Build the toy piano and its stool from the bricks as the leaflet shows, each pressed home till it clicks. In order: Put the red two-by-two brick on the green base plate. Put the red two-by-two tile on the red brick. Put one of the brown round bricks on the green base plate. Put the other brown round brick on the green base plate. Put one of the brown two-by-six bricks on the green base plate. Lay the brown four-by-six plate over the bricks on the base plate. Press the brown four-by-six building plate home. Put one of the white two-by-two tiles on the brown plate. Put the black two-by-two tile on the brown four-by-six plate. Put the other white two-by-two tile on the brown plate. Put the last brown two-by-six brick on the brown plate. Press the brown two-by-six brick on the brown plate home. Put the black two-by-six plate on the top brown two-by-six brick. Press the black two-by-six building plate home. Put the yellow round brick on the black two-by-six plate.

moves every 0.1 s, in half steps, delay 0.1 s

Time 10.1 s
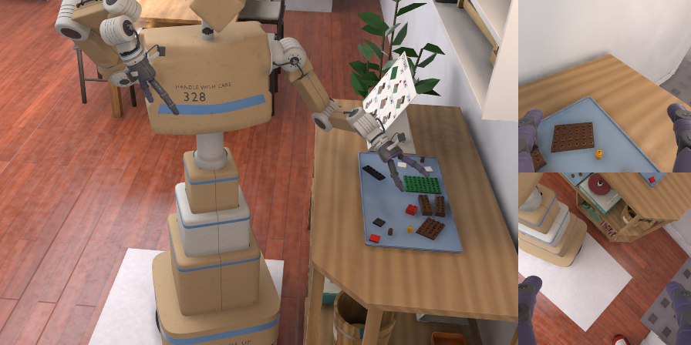C535 R436698608539592508559482421126t500426646i500574647e374653642 L628778637562550440435490424126t500575646i500426647e564772730

L511574596528474515500
L503538552516486510500
L501516522508492504500
hold
hold
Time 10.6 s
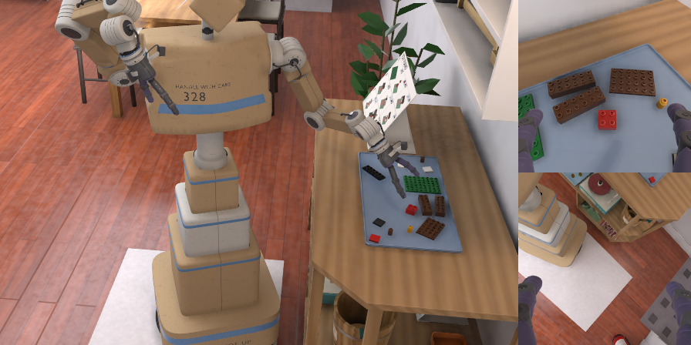C535 R436698608539592508559482421126t500426646i500574647e374653642 L632796659565567464452500412126t500575646i500426647e559774735

hold
hold
L496500502
L494500500
hold
hold
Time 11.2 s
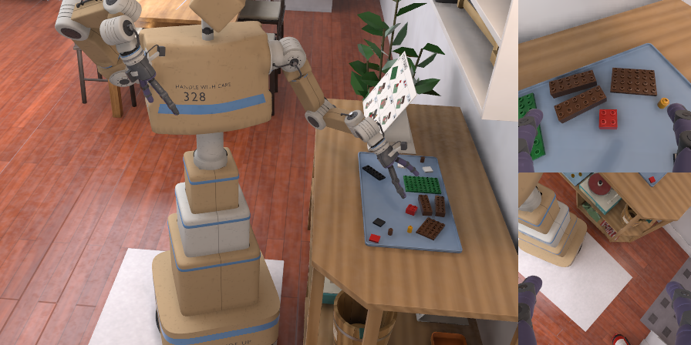C535 R436698608539592508559482421126t500426646i500574647e374653642 L631795659565568465452500412126t500575646i500426647e560774736

L498502502t500499500i500501500
L498504502t500488500i500512500
L500508502
L500512500t500490499i500511499
L500514500t500493500i500510500
L502516498498502498500t500494500i500511500
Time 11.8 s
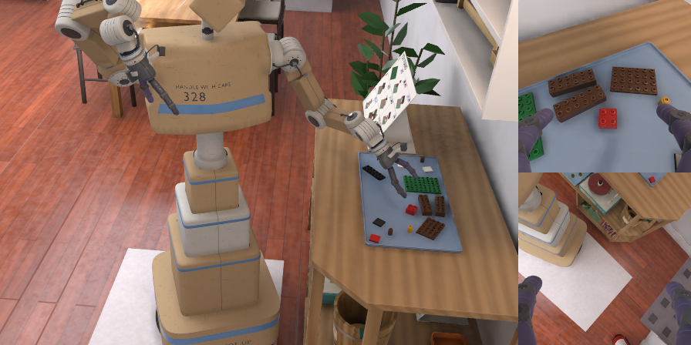C535 R436698608539592508559482421126t500426646i500574647e374653642 L631797658565568465452500412107t500562646i500439647e560773736

L502518498t500495500i500512500
L502520498t500494500i500511500
L502524496498502498500t500493500i500512500
L504526494t500492500i500505500
L506526496498504498500t500492500i500505500
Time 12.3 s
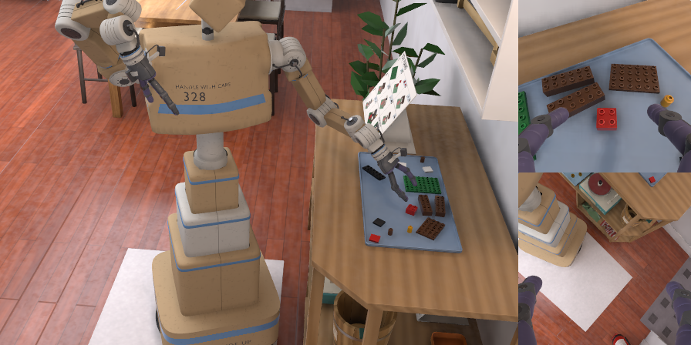C535 R436698608539592508559482421126t500426646i500574647e374653642 L633802657565566463451500413079t500552646i500456647e562772738

L506526496t500492500i500504500
L504526496500502498500t500492500i500503500
L506524496500502498500t500497500i500512499
L504522498498502498500t500497500i500501500e508496500
L502520498498502498500
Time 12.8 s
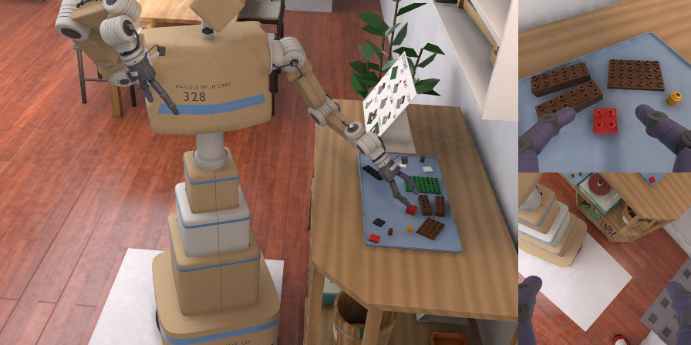C535 R436698608539592508559482421126t500426646i500574647e374653642 L635808656565565462449500414060t500540646i500463647e562772738

L502516498
L502514500
L500512500
L498512500
L498508500500502498500
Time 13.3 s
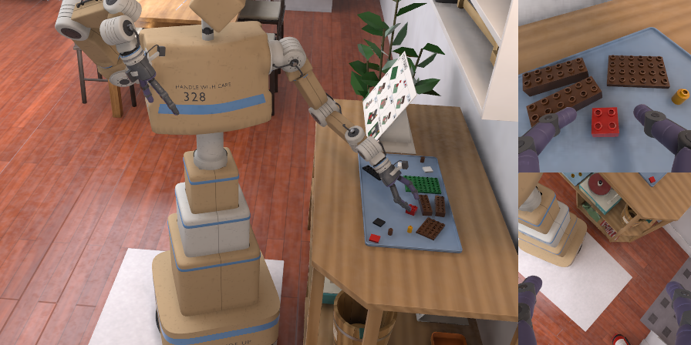C535 R436698608539592508559482421126t500426646i500574647e374653642 L636813655565565461449500414060t500539646i500462647e563771737

L498504500
hold
hold
L500516502t500488500i500512500
L500528502
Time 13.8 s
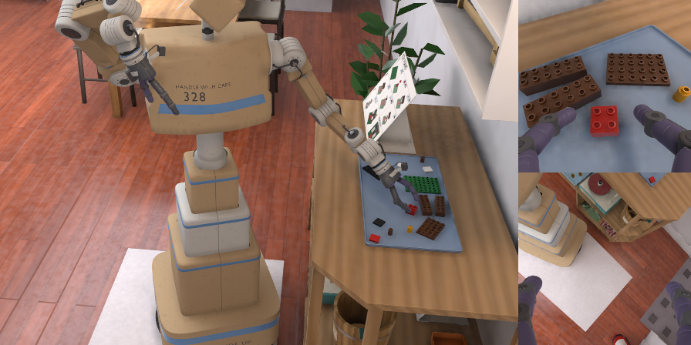C535 R436698608539592508559482421126t500426646i500574647e374653642 L636814655565564460448500415059t500538646i500463647e563771737

L500524502t500488500i500512500
L498512502t500488500i500512500
L498506500498500500500t500492498i500511497
L498502502t500499500i500501500
Lt500489496i500516494
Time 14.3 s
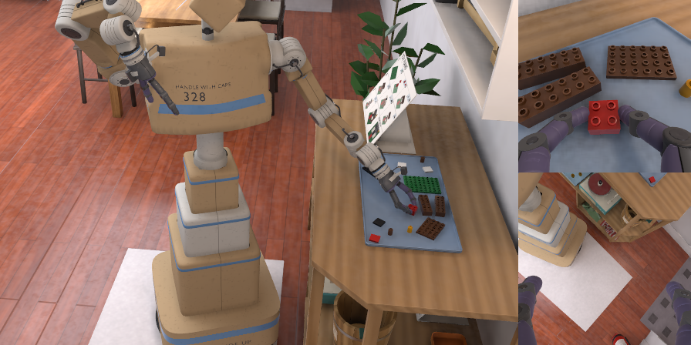C535 R436698608539592508559482421126t500426646i500574647e374653642 L636818655565564460448499415028t500522646i500477647e562772737

Lt500478491i500530487
Lt500471486i500540478
Lt500473487i500539479
hold
hold
L500478508500498500500
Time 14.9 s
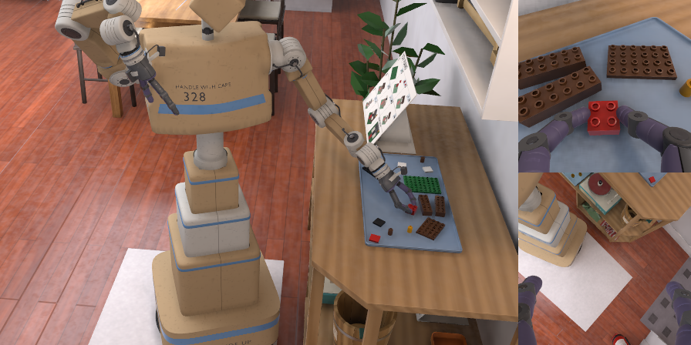C535 R436698608539592508559482421126t500426646i500574647e374653642 L636818655565564460448499415025t500520645i500478646e562772737

L507458520500494500500
L519454549500486500500e505490526
L530466579500478500500e501488536
L537478597500474500500e495490538
L539490601500472500500e491492534
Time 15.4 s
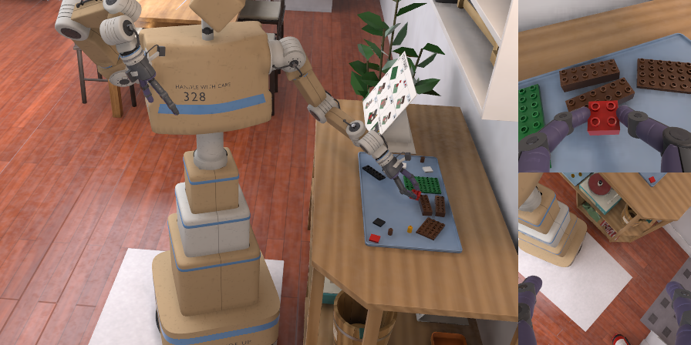C535 R436698608539592508559482421126t500426646i500574647e374653642 L641809668569564467458499409025t500520645i500478646e562770742

L541498605500470500500e491494530
L541502603500470498500e493494526
L539510601500472498500e495494522
L537516593500474500500e496494516
L526526569500480500500
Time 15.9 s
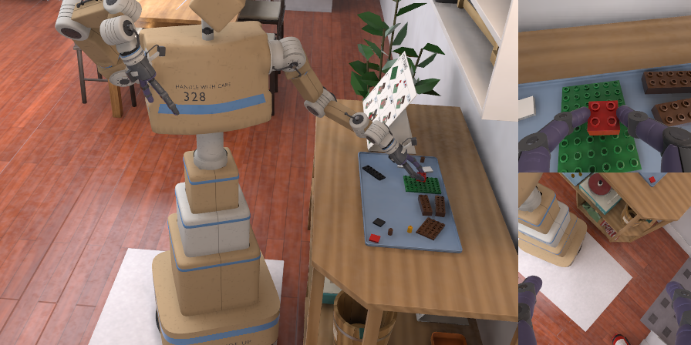C535 R436698608539592508559482421126t500426646i500574647e374653642 L652810695575564486482499402025t500520645i500478646e559769750

L515530542502488498500
L506520518502494498500
L500508506
hold
hold
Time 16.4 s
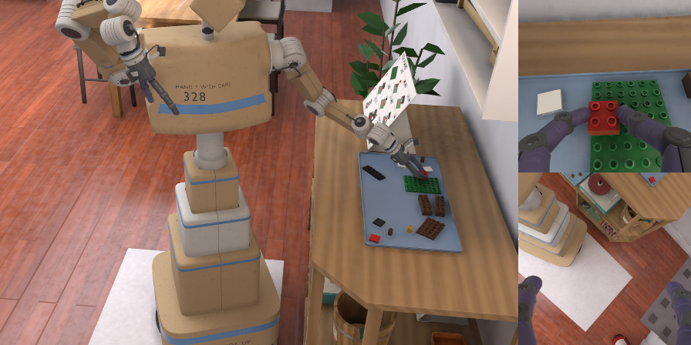C535 R436698608539592508559482421126t500426646i500574647e374653642 L655815703576564492490499400025t500520645i500478646e559769751

hold
L496500500500498500500
L494500500
L494504502
L496506502
L496508502
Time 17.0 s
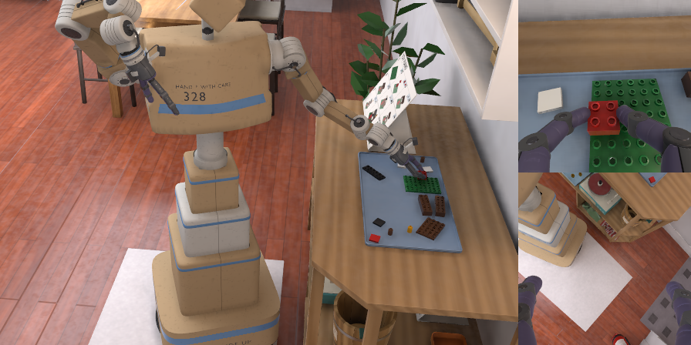C535 R436698608539592508559482421126t500426646i500574647e374653642 L655815703576564493491499400025t500520645i500478646e559769751

L498510500
L498510500
L498512500
L496516500
L496520502
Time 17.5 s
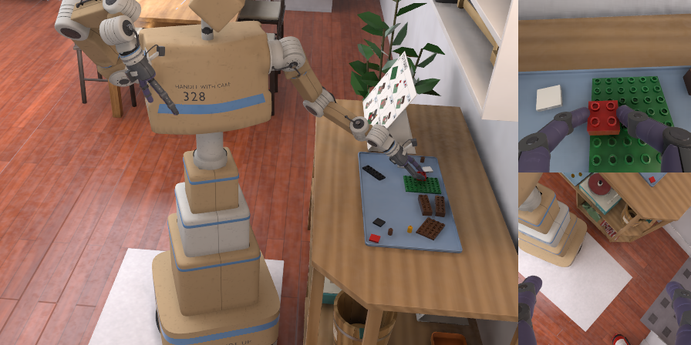C535 R436698608539592508559482421126t500426646i500574647e374653642 L655816703577564493491499400025t500519645i500478646e559769751

L496524502500500502500
L496526502
L502504502500500500500
L500502502500500502500
hold
